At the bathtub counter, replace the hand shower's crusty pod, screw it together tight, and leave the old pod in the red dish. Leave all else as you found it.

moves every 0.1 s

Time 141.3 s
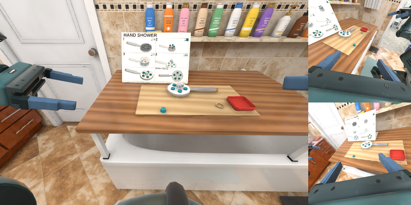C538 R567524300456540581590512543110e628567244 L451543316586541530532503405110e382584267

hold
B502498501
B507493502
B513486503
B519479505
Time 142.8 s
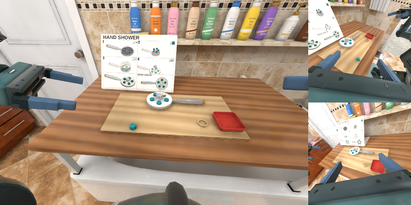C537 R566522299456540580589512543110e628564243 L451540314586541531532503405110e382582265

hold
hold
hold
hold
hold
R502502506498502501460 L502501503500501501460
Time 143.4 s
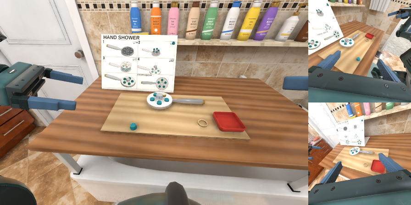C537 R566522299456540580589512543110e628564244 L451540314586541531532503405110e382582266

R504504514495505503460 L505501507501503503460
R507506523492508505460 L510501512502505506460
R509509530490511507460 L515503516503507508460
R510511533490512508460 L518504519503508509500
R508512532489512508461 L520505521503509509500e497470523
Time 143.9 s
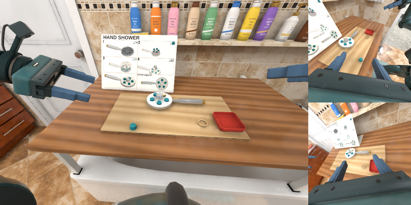C537 R570526312464548580593526526072e630559244 L457542321584550523521510403073e378570272

R506513530489513508500 L521505520503509509500e506478530
R505514529489513508500 L522506520503509510500
R504515527489512508500 L523506519503509510500
R503516526489512508500 L524506518504510510500
R501516524489513507500 L523507516504510510500
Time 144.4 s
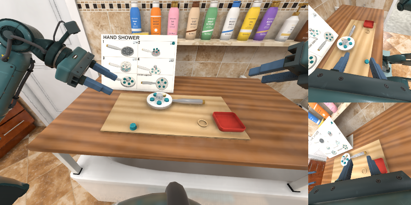C537 R573534327474560576590543497042e626557255 L469545331576564511500517401060e387563291

R500516523489513507500 L523507515503509510500
R499517521489512508500 L523507514503509509500
R499518519489512508500 L523508513504509509500
R497517518489513508500 L521508512504509510500
R496517517489513508500 L520507512503510510500
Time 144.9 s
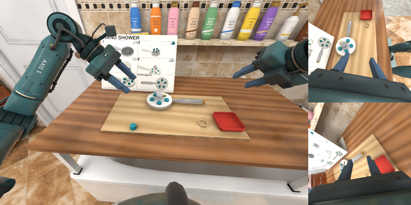C537 R572543339482572567579551466042e620558267 L482549339565576503479521405060e402559306

R495517516489512508500 L519507512503510510500e522485517
R494517514489512508500 L518508511503509510500e518482514
R493517513488512507500e491496513 L516507511504509510500e519483513
R493516512489512507500e493492511 L516506511503509510500e520482512
R492515511489513508500e492494511 L515506511503509509500e518479510
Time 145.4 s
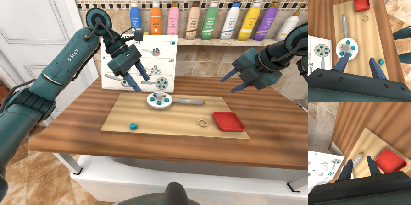C537 R569552347484583553560551439042e614557275 L491553345549587496457520412060e414550314

R491515510489513508500e492492511 L514506511504509509500e517478509
R489514510489512508500e491493512 L512505511504509510500e519478507
R489513509489512508500e494498507 L512505511503510510500e520477507
R488512509489512508500e487498513 L511504512503510509500e520477505
R487511508488512508500e487495513 L510503512504509509500e520477504
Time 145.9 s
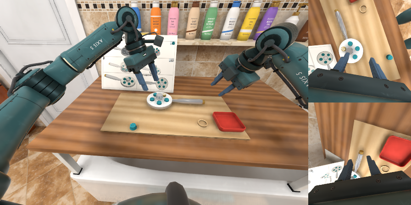C537 R563560352482590539535543417042e609554281 L498557351531595494438516423060e424537318

R486511508488512508500e488495512 L509503513504509510500e522478503
R486509508489512508500 L509502513503509510500e526481503
R485509508489512507500 L509502513503509510500e527482502
R484508508489513507500e486496511 L508501514504509509500e525482500
R484508508489513508500e488493510 L507500515504510509500e527484499
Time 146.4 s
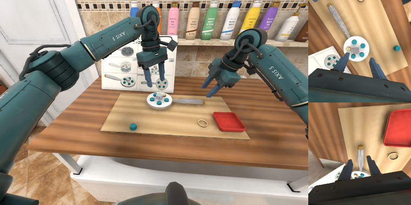C537 R555565356476594523509526404042e601552288 L503558358512599496424507436060e438527319

R484506508489512508500 L507500515504509509500
R486504507491510506500 L506499512503507508500
R489503505494507505500 L503499508502505506500
R494502502497504503500
hold
